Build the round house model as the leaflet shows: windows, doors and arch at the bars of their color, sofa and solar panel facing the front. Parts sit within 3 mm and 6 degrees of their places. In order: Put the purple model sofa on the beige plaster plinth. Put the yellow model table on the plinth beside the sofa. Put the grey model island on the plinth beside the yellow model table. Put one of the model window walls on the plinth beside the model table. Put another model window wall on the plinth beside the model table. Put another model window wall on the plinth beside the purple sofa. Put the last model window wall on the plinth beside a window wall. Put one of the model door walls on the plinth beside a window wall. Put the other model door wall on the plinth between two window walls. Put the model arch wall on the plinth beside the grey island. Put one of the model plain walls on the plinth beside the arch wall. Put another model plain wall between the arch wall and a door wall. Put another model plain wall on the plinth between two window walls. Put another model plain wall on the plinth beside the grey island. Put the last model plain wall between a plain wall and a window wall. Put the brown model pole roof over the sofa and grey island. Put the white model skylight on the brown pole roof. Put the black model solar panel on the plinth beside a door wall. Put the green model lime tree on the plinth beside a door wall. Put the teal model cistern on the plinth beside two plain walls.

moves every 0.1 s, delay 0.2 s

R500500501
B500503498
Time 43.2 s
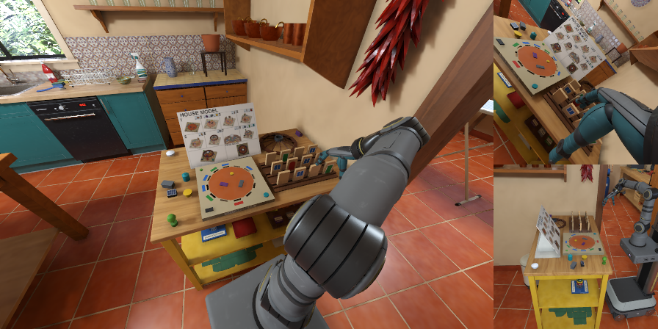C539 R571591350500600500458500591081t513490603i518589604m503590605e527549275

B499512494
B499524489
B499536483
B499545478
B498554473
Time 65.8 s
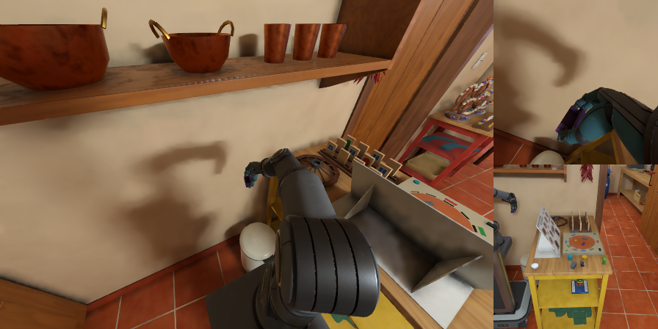C539 R506617365466594495478497597042t514513606i518568606m503568606e523549270

B479508516
B473510521
B468512525
B462514529
B457516533
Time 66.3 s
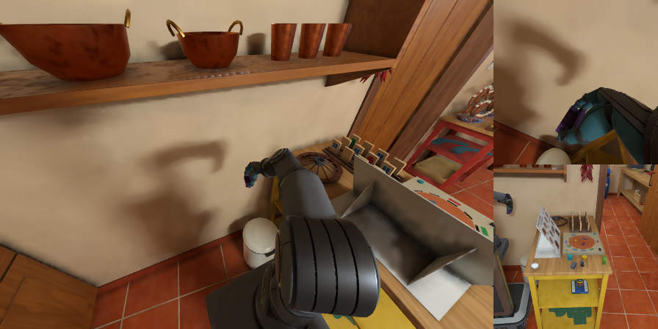C539 R506617365466594495478497597042t514513606i518568606m503568606e523549271

B452517536
B447518539
B443520543
B440521546
B437522548
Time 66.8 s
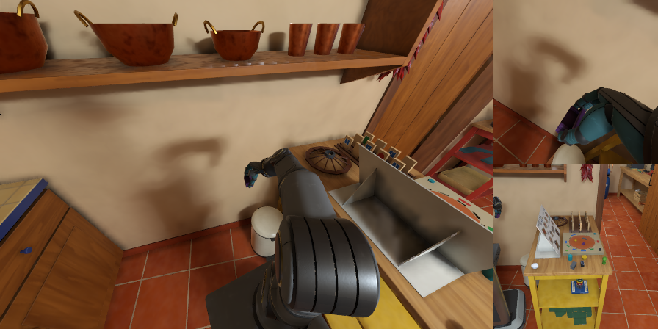C539 R506617365466594495478497597042t514513606i518568606m503568606e522549269

B434522550
B432523552
B430524553
B429524553
B428524554
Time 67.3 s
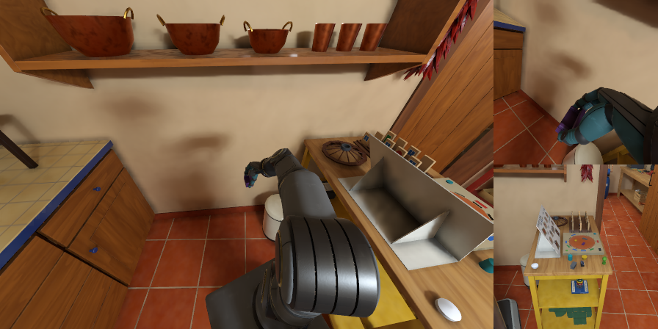C539 R506617365466594495478497597042t514513606i518568606m503568606e523549274

B429524554
B430524553
B431524552
B432523551
B434522550
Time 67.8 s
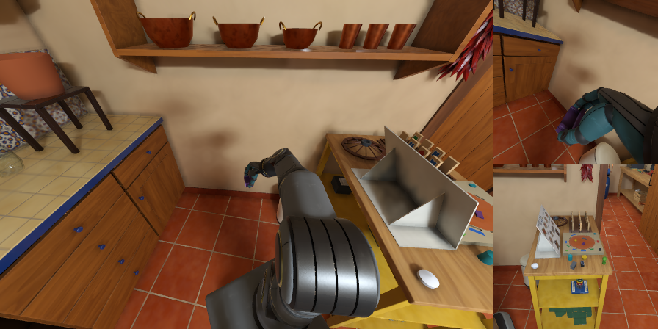C539 R506617365466594495478497597042t514513606i518568606m503568606e523549274

B438521548
B441521545
B445520542
B449518538
B454516535
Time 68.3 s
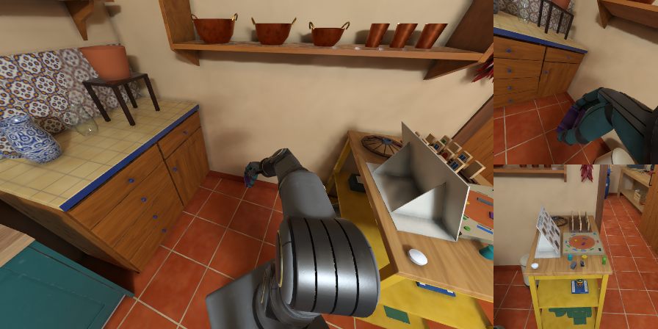C539 R506617365466594495478497597042t514513606i518568606m503568606e523549273

B459515531
B464513528
B469511523
B475509519
B481508514
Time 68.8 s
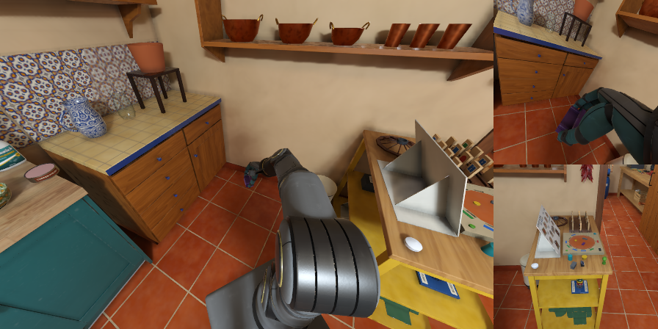C539 R506617365466594495478497597042t514513606i518568606m503568606e523549272

B488505510
B494502505
B497500502
B496499501
B493497502
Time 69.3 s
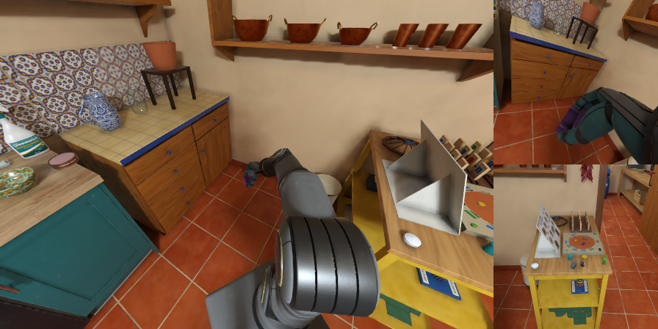C539 R505617365466594495478497597042t514513606i518568606m503568606e523549270

B489496504
B485494505
B482493506
B478491507
B475490509
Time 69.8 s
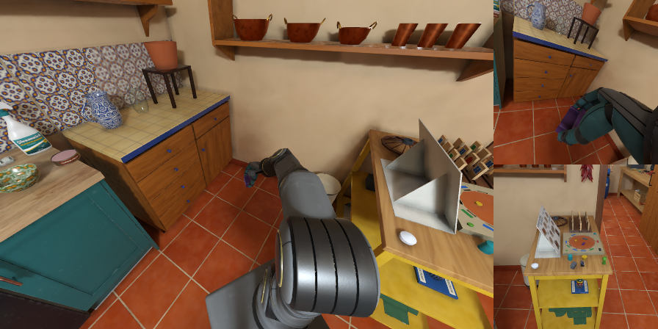C539 R506617365466594495478497597042t514513606i518568606m503568606e522549270

B471488510
B468487511
B465486512
B462485513
B458483514
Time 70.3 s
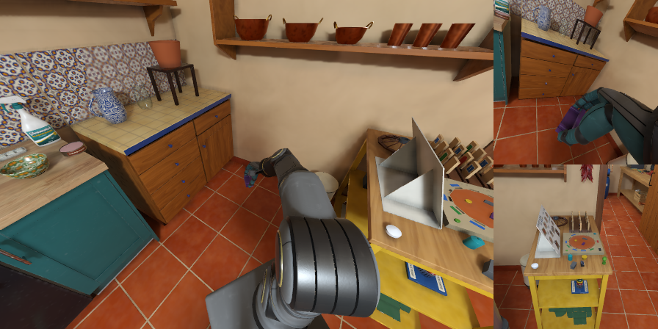C539 R506617365466594495478497597042t514513606i518568606m503568606e521549271

B455482515
B452481516
B450480517
B447478518
B445477518
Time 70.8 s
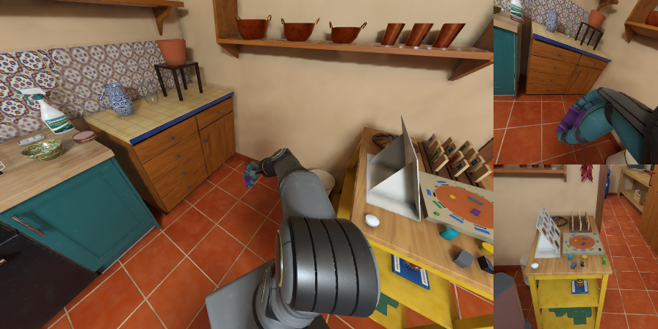C539 R506617365466594495478497597042t514513606i518568606m503568606e523549270

B443476519
B441476520
B438475521
B436474522
B435473522
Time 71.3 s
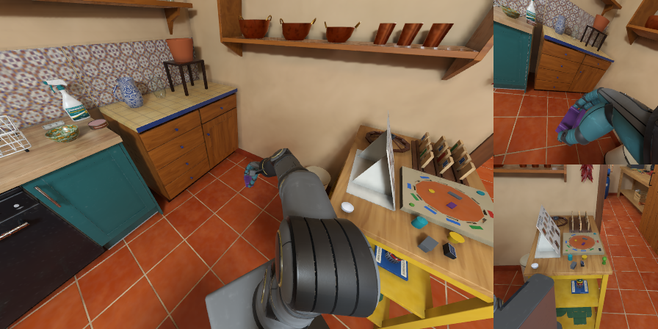C539 R506617365466594495478497597042t514513606i518568606m503568606e523549269

B434472522
B432472523
B430471524
B430471524
B429471524
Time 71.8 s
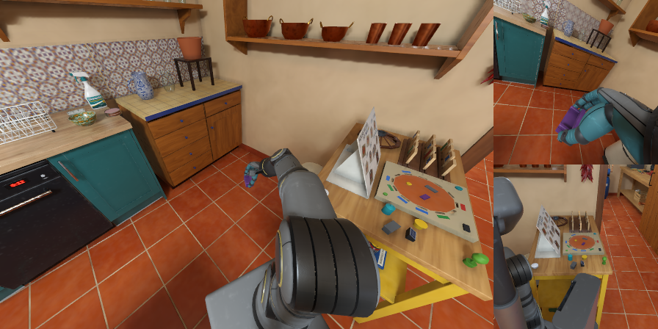C539 R506617365466594495478497597042t514513606i518568606m503568606e523549270

B429470524
B428470524
B428470524
B428470525
B428470525
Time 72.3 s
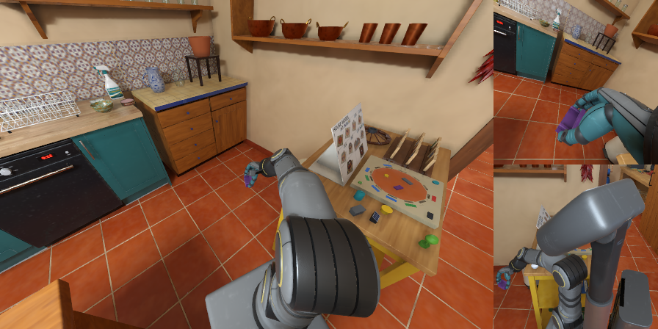C539 R506617365466594495478497597042t514513606i518568606m503568606e523549270

B428470524
B428470524
B429471524
B431471524
B432472523
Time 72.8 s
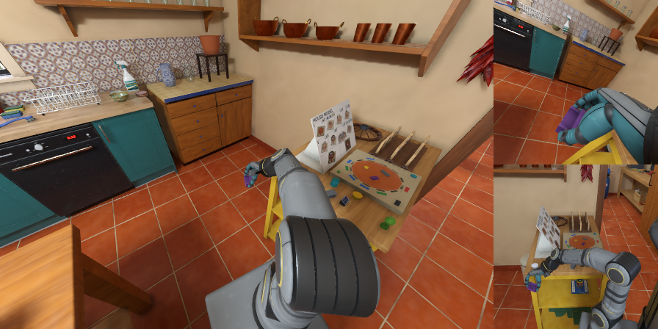C539 R506617365466594495478497597042t514513606i518568606m503568606e520549273

B433472523
B434473522
B435473522
B437474521
B439475521
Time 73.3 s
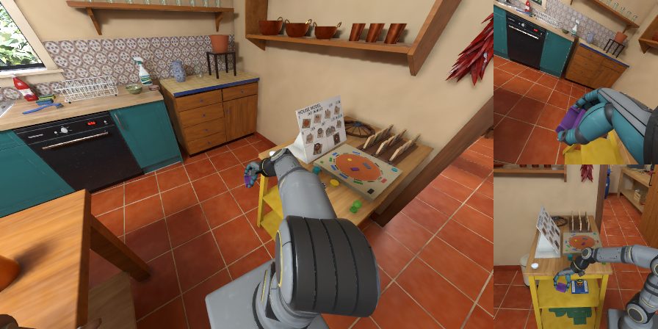C539 R506617365466594495478497597042t514513606i518568606m503568606e520549272

B441476520
B444477519
B446478518
B448479518
B451480517
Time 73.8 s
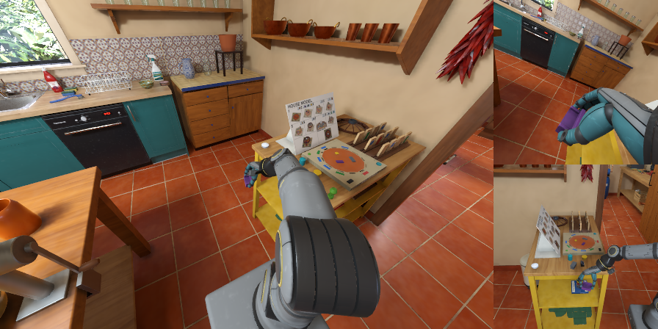C539 R506617365466594495478497597042t514513606i518568606m503568606e522549270

B454481515
B457482514
B460484514
B463485513
B466486511
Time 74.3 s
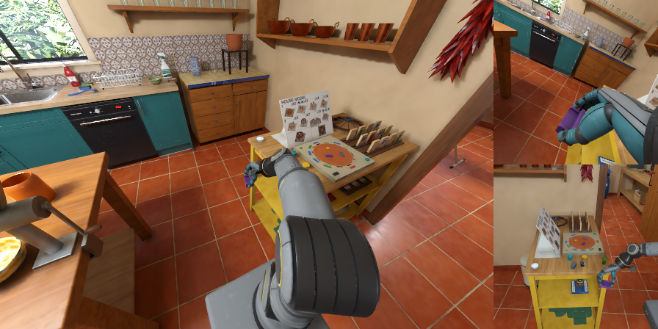C539 R505617365466594495478497597042t514513606i518568606m503568606e521549271

B469488510
B473489509
B476490508
B480492507
B483494506
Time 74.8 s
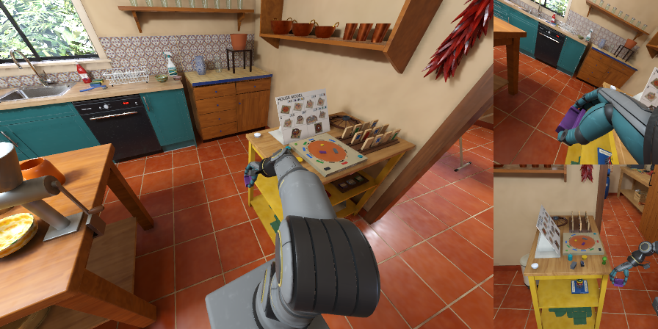C539 R506617365466594495478497597042t514513606i518568606m503568606e522549270

B487495505
B491496503
B494498502
B498499501
B500495500
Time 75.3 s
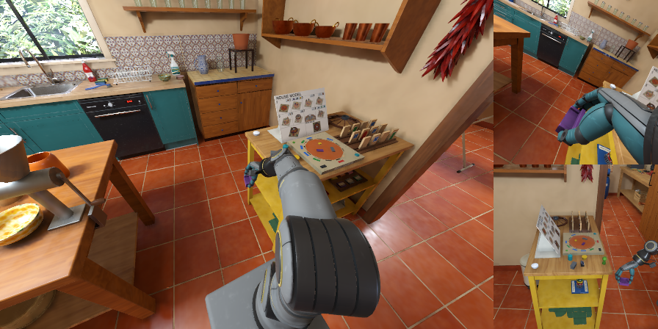C539 R505617365466594495478497597042t514513606i518568606m503568606e522549270

B503488500
B504480500
B505473500
B506465500
B508458501
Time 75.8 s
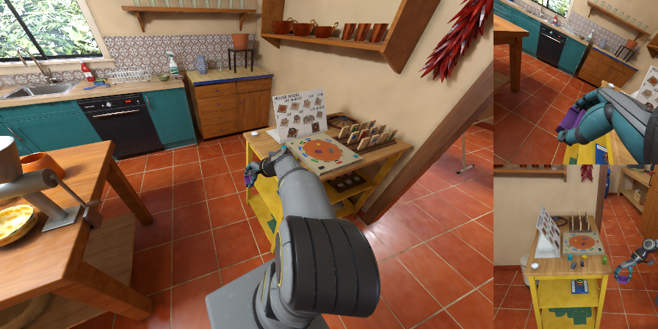C539 R506617365466594495478497597042t514513606i518568606m503568606e522549269

B510452501
B511446501
B511441501
B512437501
B513434501
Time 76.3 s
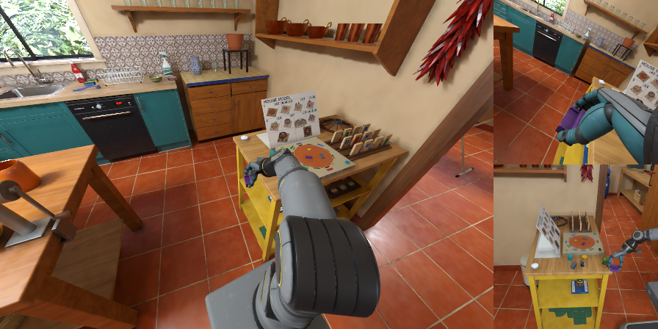C539 R506617365466594495478497597042t514513606i518568606m503568606e520549268

B513431501
B513429501
B514428501
B514428501
B514429500
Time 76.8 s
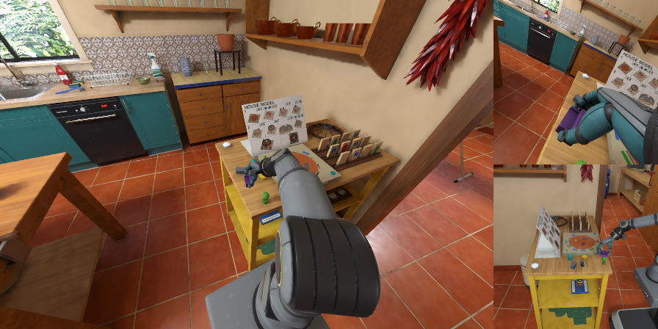C539 R506617365466594495478497597042t514513606i518568606m503568606e522549270

B513431500
B513434501
B512438501
B511442501
B510447501
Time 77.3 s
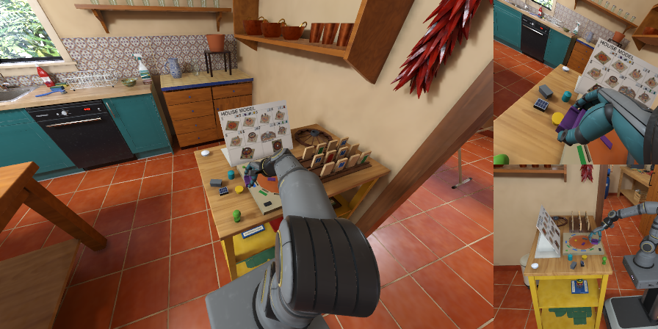C539 R505617365466594495478497597042t514513606i518568606m503568606e522549269

B509453501
B508459500
R499500500 B507466500
B505473500
B503481501
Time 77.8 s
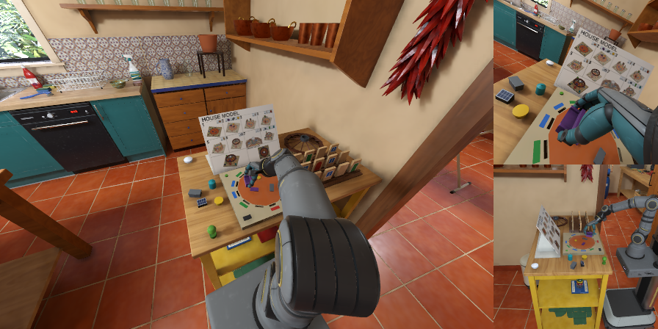C539 R505617365466594495478497597042t514513606i518568606m503568606e521549268

B502489500
hold
hold
hold
hold
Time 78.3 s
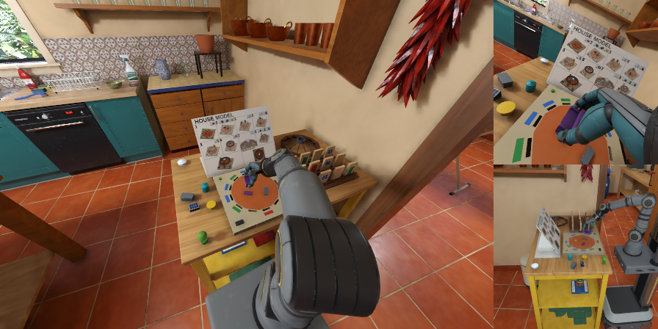C539 R506617365466594495478497597042t514513606i518568606m503568606e523549270

hold
R500501502500496500500
R500502503500492500500
R500503505500486500500
R501504506500482500500
R501504507500479500500
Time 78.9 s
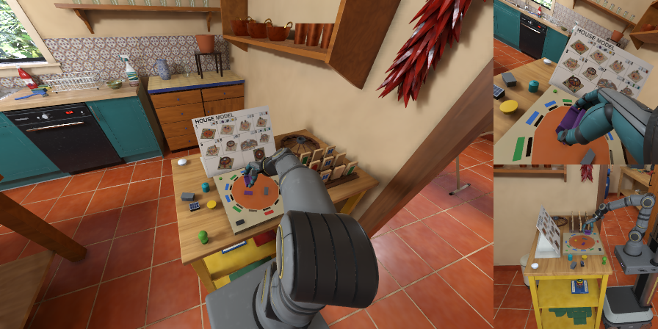C539 R505618366466594493472497596042t514513606i518568606m503568606e523549271

R500504507500478500500
R500504507500478500500
R500504507500478500500
R500505507500478500500
R500505507500478500500
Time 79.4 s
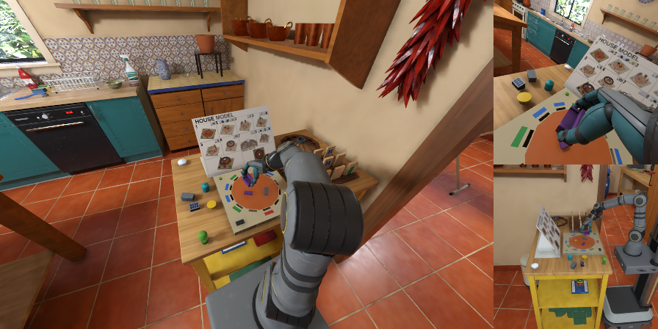C539 R506620368471594482439497579042t514513606i518568606m503568606e527549286

R500504506500479501500
R500504506500479501500
R500504506500479500500
R499505507500478500500
R499505507500478500500
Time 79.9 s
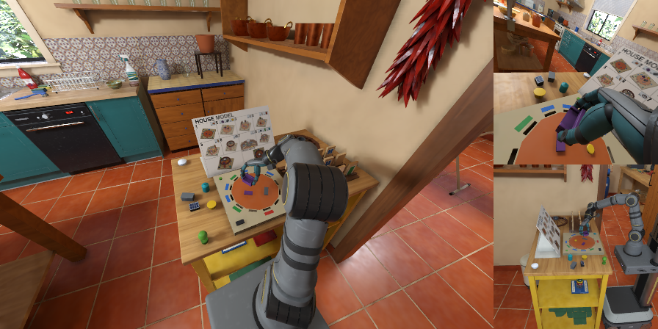C539 R506622370478594474418496557042t514513606i518568606m503568606e530552296

R499507506500478500500
R499514506500478500500
R499522505500479500500
R499533505500484500500
R500538503500489500500
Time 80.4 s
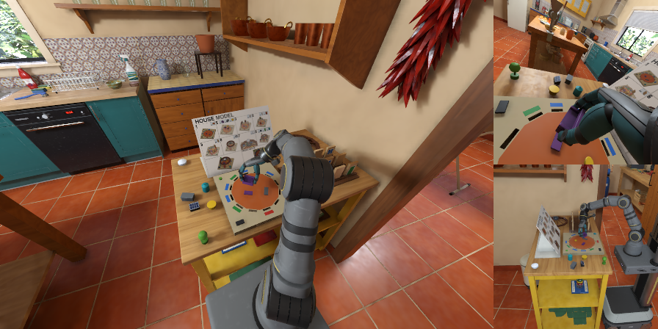C539 R506626373488594468403497526042t514513606i518568606m503568606e532558309

R500533502
R500521500
R500510500
R500503500
hold
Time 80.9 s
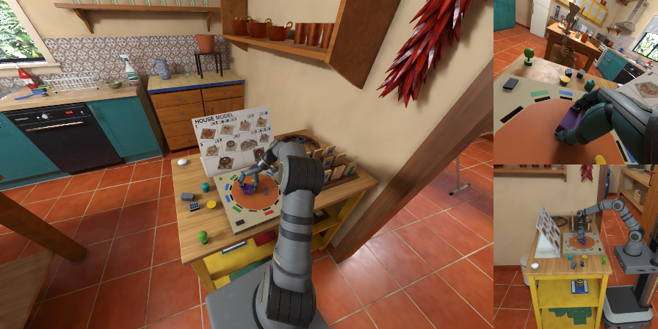C539 R506639374493594467401497513042t514513606i518568606m503568606e533565318

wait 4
R500501499500498499500
R500502498500496499500
R500505498
R500508499
R500509500
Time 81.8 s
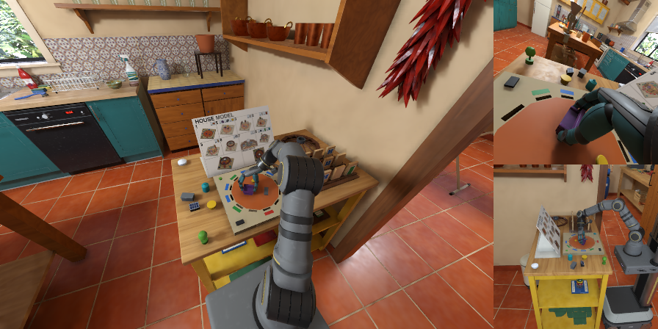C539 R506640373494594467401497510042t514513606i518568606m503568606e533565318

R500508500
hold
hold
R500500501
hold
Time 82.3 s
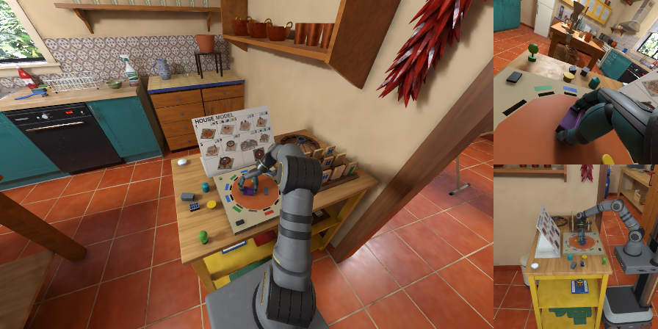C539 R506643373494594466400498509042t514513606i518568606m503568606e533566319

hold
R500500500
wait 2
Rt500502500i500498500m500498500
Rt501500500i500499500m500499500
Rt500499500i500501500m500501500
R500498500t500499500i500502500m500502500
R500492500t500498500i500503500m500503500
R500484500t500497500i500503500m500503500
R498476500501499500500t499490499i500508500m500508500
R494473498502498500500
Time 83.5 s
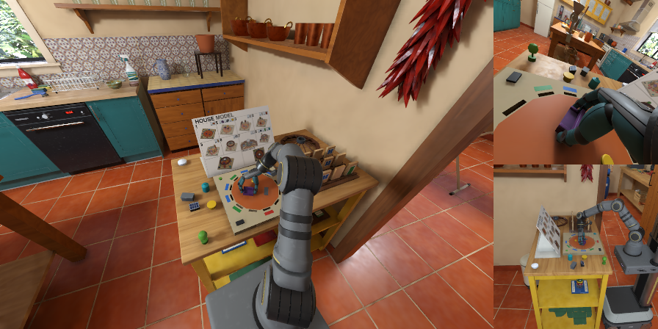C539 R506642373495594467400498510047t514511606i518571606m503570606e533566319

R479479492505495500500t499494498i500504499m501503499
R462489484509492501500t499498499i500500499
R449500479512490501500i500498499
R445507477513489501500
R443510478514488501500i500499500
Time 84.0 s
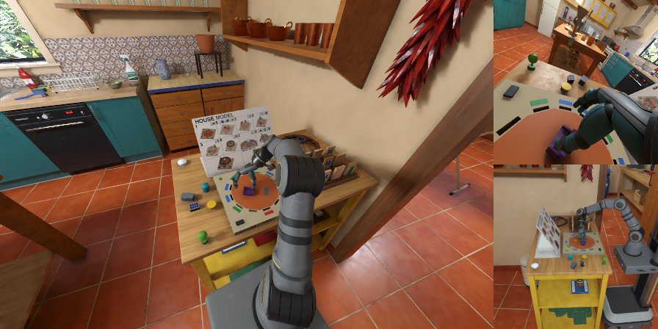C539 R499633371496596472400497504061t513503604i518577605m503575605e530561314

R444510478514488502500t500501500
R449509480513489502500
R457508482511491501500
R470506488507494501500
R482503493504496501500
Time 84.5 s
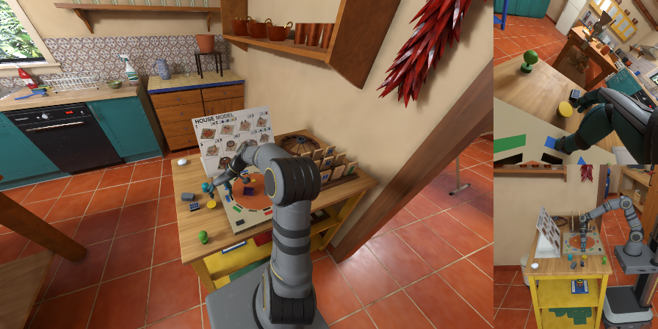C539 R474637362498600492401497485060t513503604i518575605m504575605e524556307

R493501497
R497500499501499500500
hold
hold
hold
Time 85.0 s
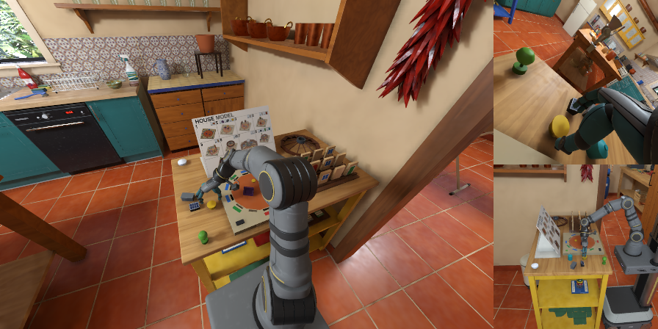C539 R466639359497600499402497479059t513503604i518575605m504575605e521556305

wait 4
R501509501t500501500i500499500
R501518501t500506500i500496500m500498500
R501522501t500503500i500497500
R501517500500501500500t500503500m500499500
R501510500t500507500i500495500m500497500
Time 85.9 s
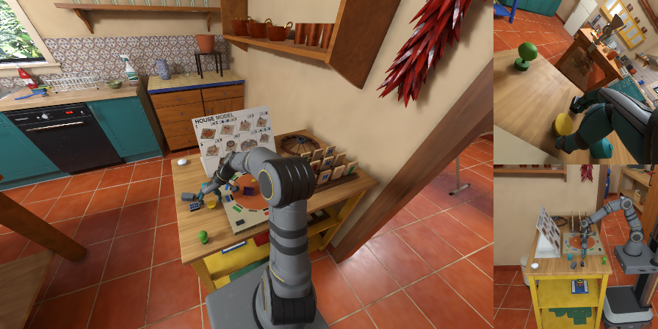C539 R466643359497600500402497479055t513506604i518573605m504574605e522557307

R500504500t500501500i500499500m500499500
Rt500505500i500496500m500498500
Rt500497500i500501500
hold
Rt501506500i500496500m500496500
Ri500496500
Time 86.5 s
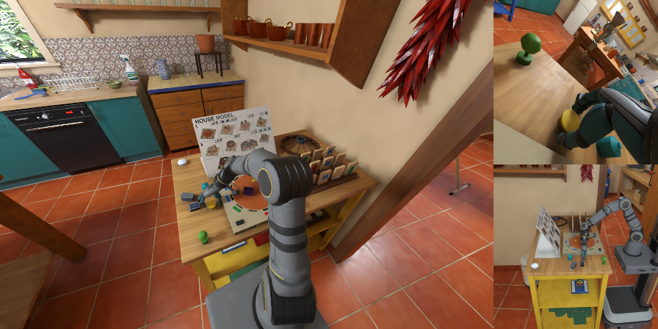C539 R466647359497600500402497479048t513510605i518569605m504572605e521558309

hold
Rt500504500i500497500m500497500
Ri500497500m500497500
Rt500502500
Rt500504500i500497500m500497500
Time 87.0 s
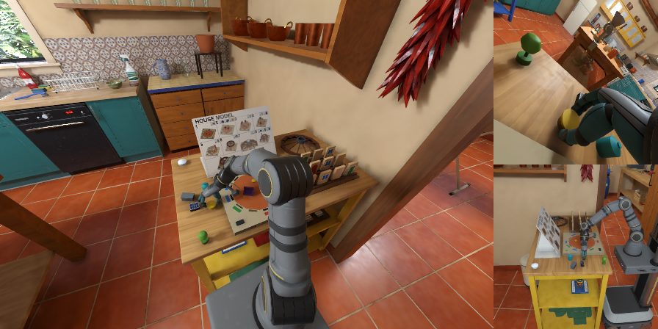C539 R466647359497600500402497479038t514516605i518566605m504567605e521558309

Rm500497500
hold
Rm499497500
hold
Rm499497500
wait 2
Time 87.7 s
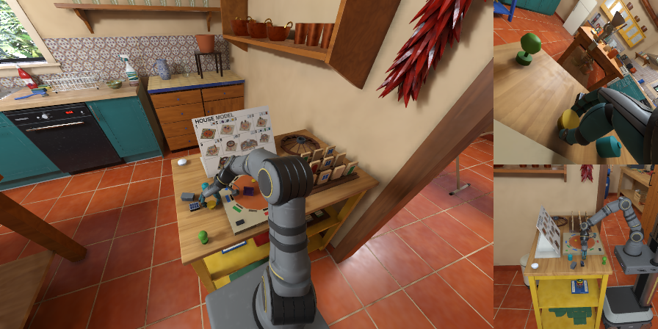C539 R466647359497600500402497479036t514516605i518565605m503564606e521558309

R501491500
R503481502
R512472509
R523469517
R536472526
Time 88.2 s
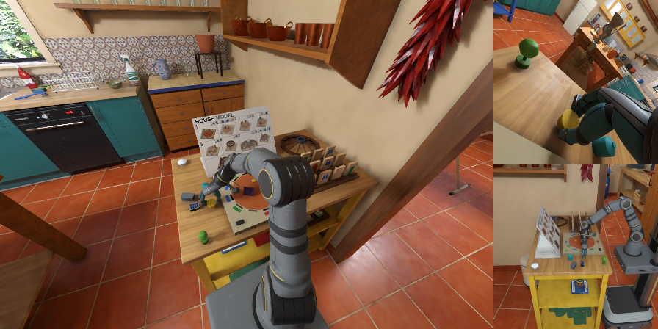C539 R466643359497600500402497479036t514516605i518565605m503563606e522557307

R544479532
R548486535
R549491536
R550493536
R550495537
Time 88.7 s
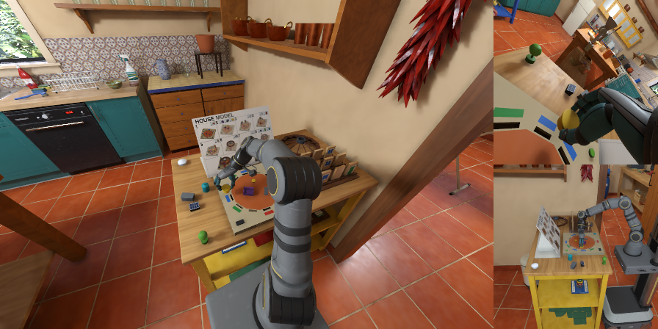C539 R484632371497600500402497479036t514516605i518565605m503563606e526557308

R550497537
R549501535500500500500
R541509529
R531517523
R518518513
